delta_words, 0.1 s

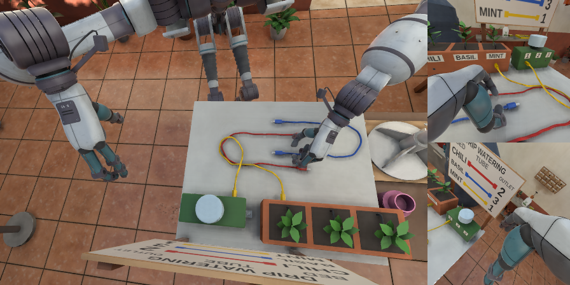R -296 445 173, 0 100 0, 17 0 -99, 119, tips 21 -14 152, 30 130 154, 6 130 155. L 181 752 232, -58 82 4, 10 2 100, 13, tips 24 -35 134, 26 -82 135, 9 -54 93. Base. Camera 792, -13 93 35, 99 14 0

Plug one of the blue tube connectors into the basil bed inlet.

R right 0t500500500 L left 9 down 7 away 2 open 1t500500500i500500501m500500500 B500500500
